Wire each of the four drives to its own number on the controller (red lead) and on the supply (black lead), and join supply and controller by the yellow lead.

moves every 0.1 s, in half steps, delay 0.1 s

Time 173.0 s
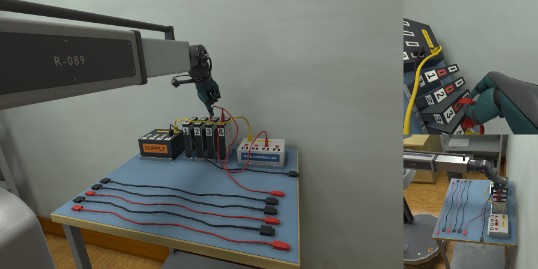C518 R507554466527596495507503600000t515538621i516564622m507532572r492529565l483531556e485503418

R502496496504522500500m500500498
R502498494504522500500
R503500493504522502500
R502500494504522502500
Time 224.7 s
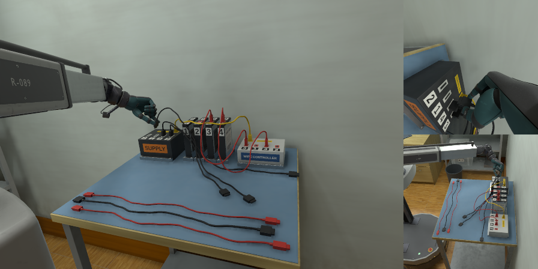C518 R449566485569567472535503594002t514532621i516565623m507533570r492529564l483530557e410522447

R500518500
R503506499499500497500
R503500499
hold
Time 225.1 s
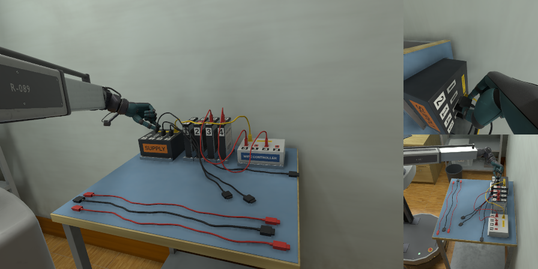C518 R449569485573562471535503594003t515531622i515565623m507533570r492529564l482531556e408530448

hold
hold
hold
hold
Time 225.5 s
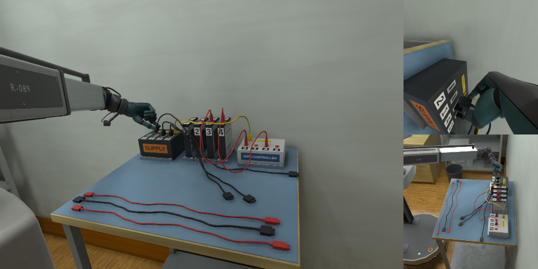C518 R449569485573562471535503594003t515531622i515565623m507533570r492529564l482531556e408529448

R497504501500498500500
R493506501499496502500
R490506502499494502500
R493506501500494500500
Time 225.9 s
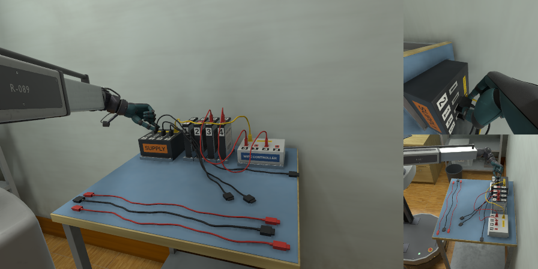C518 R447570485573562473532504595003t515531622i515565623m507533570r492529564l482531556e407530447

R497508501
R504506500
R511506500
R513506499
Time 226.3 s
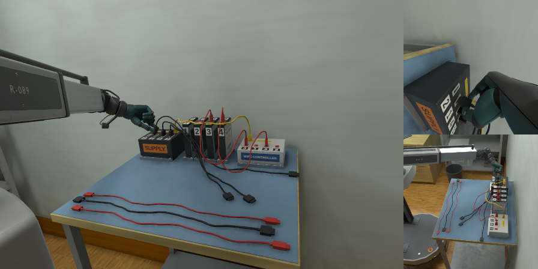C518 R447571485574562474531503595003t515531622i515565623m507533570r492529564l482531556e407531447

R514508497
R512510497
hold
Rt501513496l501500501
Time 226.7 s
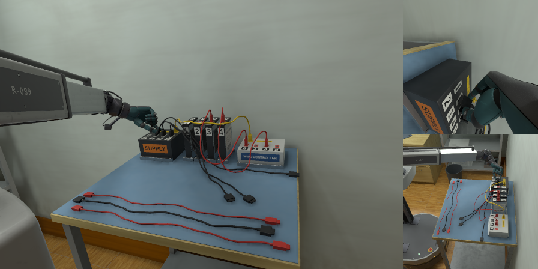C518 R449573485574562474531503595003t514531622i515565623m507533570r492529564l482531556e409533447

R502500501t501511496
hold
hold
hold
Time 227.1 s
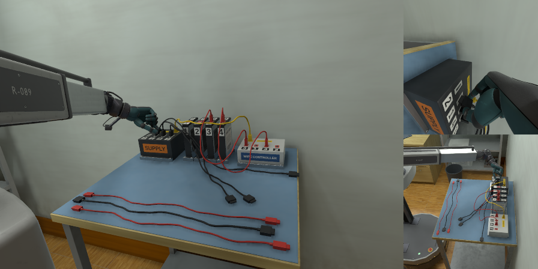C518 R449573485574562474531503595002t513531621i515565623m507533570r492529564l482531556e409533447

hold
hold
hold
R497498501511502511500
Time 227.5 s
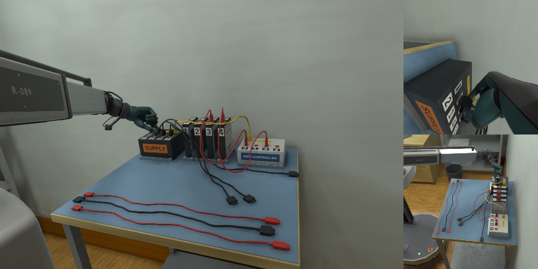C518 R449573485574562474531503595002t513531621i515565623m507533570r492529564l482531556e409533447

R495496502519502521500
R496494500519504526500
R496494500517504527500
R496496500517502527500
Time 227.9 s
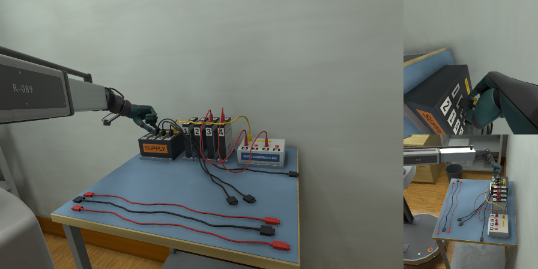C518 R448573485563576481533497594002t513531621i515565623m507533570r492529564l482531556e412529444

R496496500516502529500
R497496501514502528500t504511497
R504498500512500527500
R508498497512498529500
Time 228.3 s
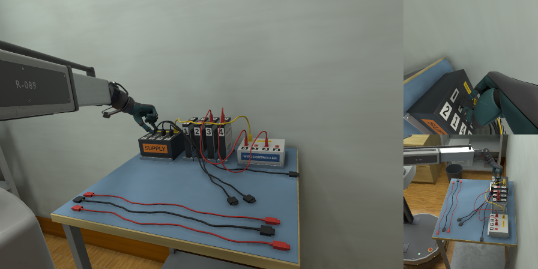C518 R446573486545588489536493593003t514531621i515565623m507533570r492529564l482531556e417525440

R506498496511498526500
R505500498504498511500
R504502500498496495500
R502502501497498492500
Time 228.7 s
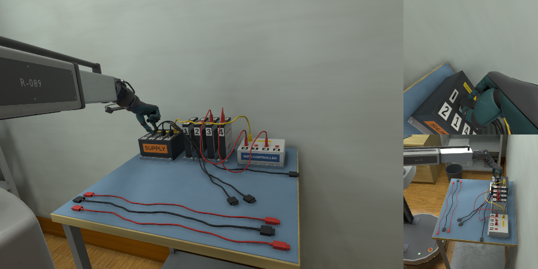C518 R446573486535593494534493594003t515531622i515565623m507533570r492529564l482531556e423523436

hold
Rt500511497
hold
hold
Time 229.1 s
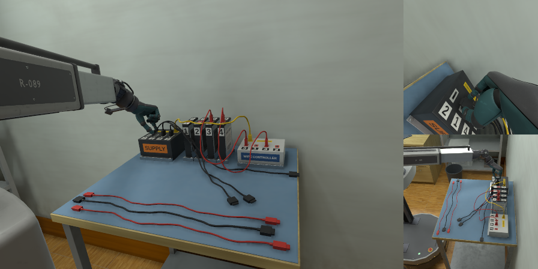C518 R446573486537593494534493594003t515531622i515565623m507533570r492529564l482531556e423523437

hold
R502494501497500492500
R502490501493500486500
R502492501490502478500
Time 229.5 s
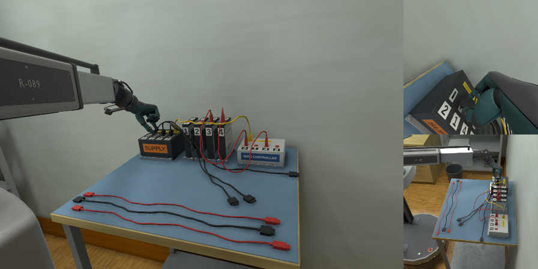C518 R447572486541591491534493594003t514531622i515565623m507533570r492529564l482531556e421523438

R504496500488504471500
R502500501487502468500
R502500501486502468500
R502500501486504468500
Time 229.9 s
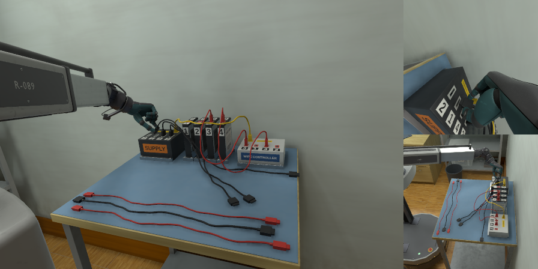C518 R448571485561578482534495594003t514531622i515565623m507533570r492529564l482531556e413527442

R502500501487502468500
R504500502491502476500
R503500499494502484500
R503500499495500491500
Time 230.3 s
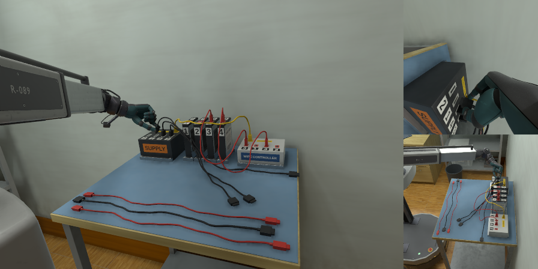C518 R448570485573564476535495593003t514531622i515565623m507533570r492529564l482531556e407532446

hold
hold
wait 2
R497502501498498499500
R492506503494496499500
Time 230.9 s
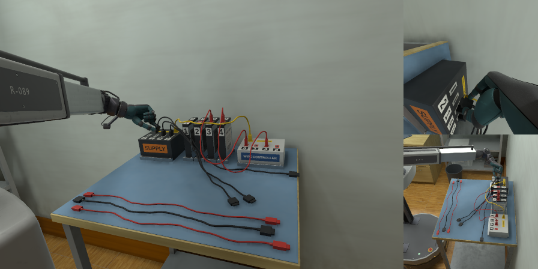C518 R448570485574562475535496594003t514531622i515565623m507533570r492529564l482531556e407532446

R490506502491494501500
R490506502491494501500
R496506500
R504506502
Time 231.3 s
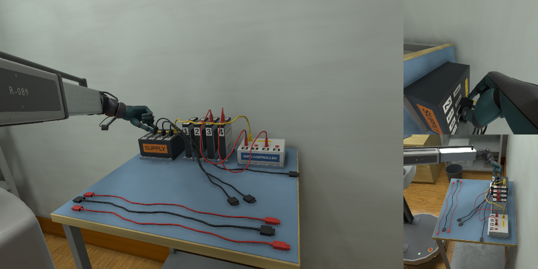C518 R446572485575561475531501595003t514531622i515565623m507533570r492529564l482531556e405533447

R511504500
R513504499
R512506498
R509508499
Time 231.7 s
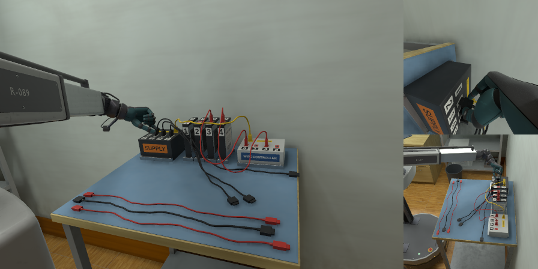C518 R447573485575561475531501595003t514531622i515565623m507533570r492529564l482531556e406534447

hold
hold
hold
hold
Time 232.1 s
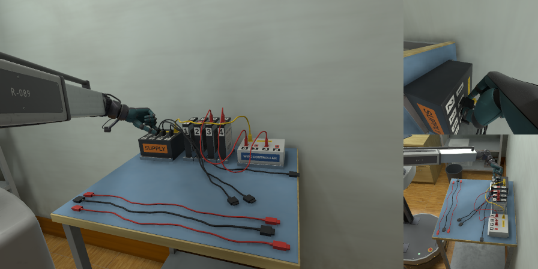C518 R448574485575561475531501595003t513531622i515565623m507533570r492529564l482531556e407535447

hold
hold
R500500500496502500500t503511496i501493499
R500500500493504501500
R500500500495502502500
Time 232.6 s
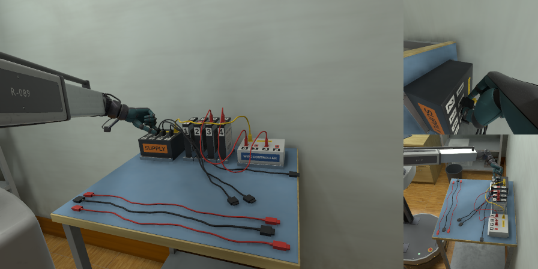C518 R448574485575560472532504595002t514532621i515566623m507533570r492529564l482531556e407534448

hold
R503502499
hold
hold
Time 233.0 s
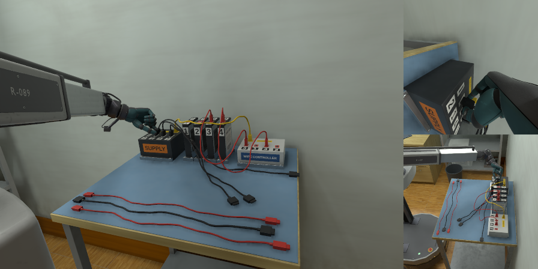C518 R448574485574560471532505595002t514532621i515566623m507533570r492529564l482531556e407534448

hold
R502500501
hold
hold
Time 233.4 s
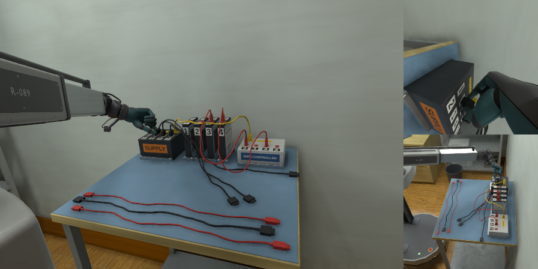C518 R448574485574560471532505595002t514532621i515566623m507533570r492529564l482531556e407534448

hold
hold
R500498500505500504500
R497498501511502509500
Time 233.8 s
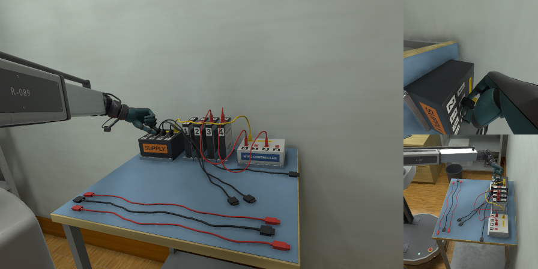C518 R448574485574562472532504595002t514532621i515566623m507533570r492529564l482531556e407534448

R497498501512502512500
R497498501513502514500
R496498500516502520500
R498498499517500522500
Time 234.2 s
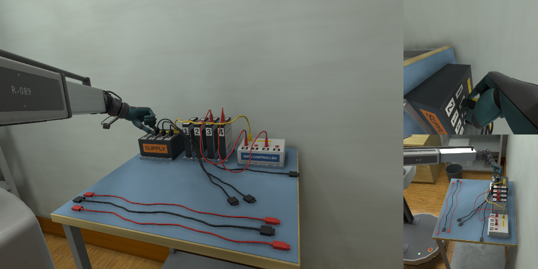C518 R446574486566572478534497594002t514532621i515566623m507533570r492529564l482531556e410531445

R500498500515500526500
R503498499515500530500
R505498498515500530500t501507498i501492498
R508496497515500530500t501508498i501492498
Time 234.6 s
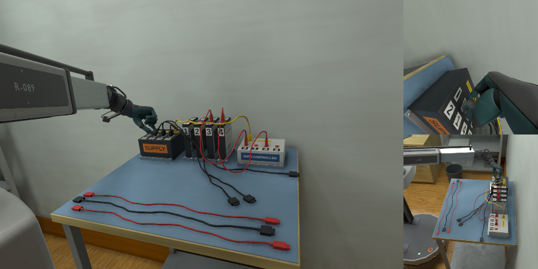C518 R446574486551585486535494594000t515535620i516563622m507533570r492529564l482531556e414528441

R508496497513500530500
R505498498511498524500
R505500498505496509500
R504502500498496495500
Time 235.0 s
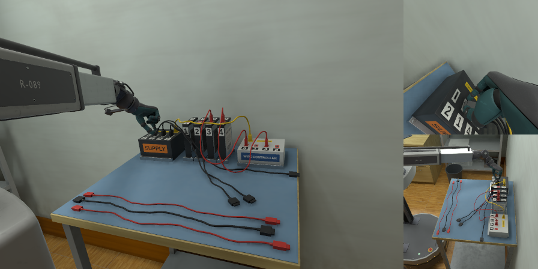C518 R446574485534594495535492593000t514535621i516562622m507533570r492529564l482531556e423524436

R502502501497498492500
hold
hold
hold
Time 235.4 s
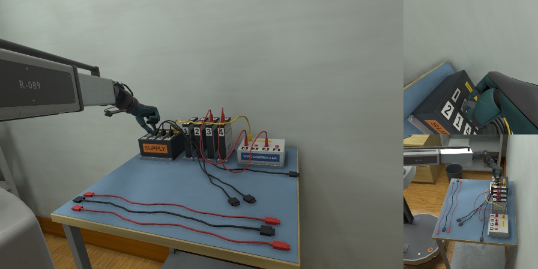C518 R446574486538592494533492594000t514535621i516562622m507533570r492529564l482531556e422524436

hold
R503500497t503509497i501494499
hold
hold
hold
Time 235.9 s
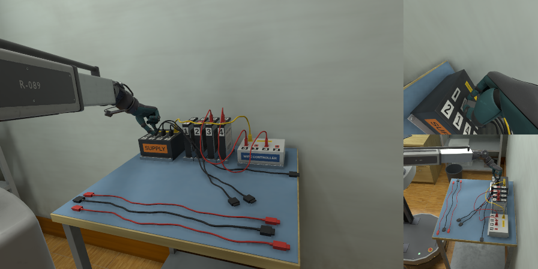C518 R446574485538592494533492594000t515536621i516563622m507533570r492529564l482531556e422524436

hold
Rt500504499i500496499
Rt500501500i500501500r500500501l499500500
Rt500499500r500500501l500500501
Rr500500499l501500500
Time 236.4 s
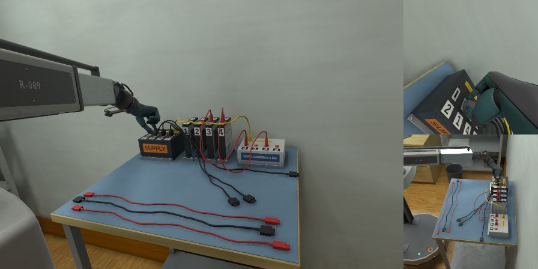C518 R446574485538592494533492594000t515536621i516564622m507533570r492529564l482531557e422524436

Rt500498500i500501500r500500499l501500500
Rt500498500
Rt500494500i499505500m500500501r500500501l500500501
Rt500490501i499508501m500502505r500501507l500500505
